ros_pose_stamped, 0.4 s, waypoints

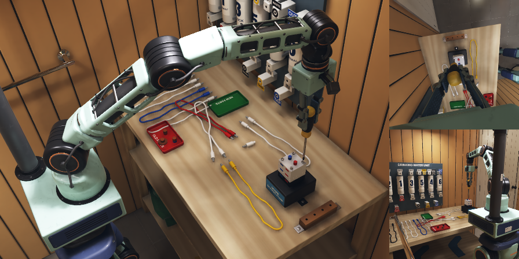R 618 -222 1165, 0 0 -100, -99 -12 0, 28. Base. Camera -26 -881 2037, 30 65 -70, 86 -50 -9
pose: {position: {x: 0.6181, y: -0.2218, z: 1.1651}, orientation: {x: 0.748, y: -0.663, z: 0.000, w: 0.000}}
gripper: {position: 0.0280}
base: {forward: 0.0000, left: 0.0000, turn_left: 0.000}

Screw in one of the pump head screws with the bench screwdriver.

pose: {position: {x: 0.6176, y: -0.2222, z: 1.1558}, orientation: {x: 0.708, y: -0.707, z: 0.000, w: 0.000}}
gripper: {position: 0.0000}
base: {forward: 0.0000, left: 0.0003, turn_left: 0.000}
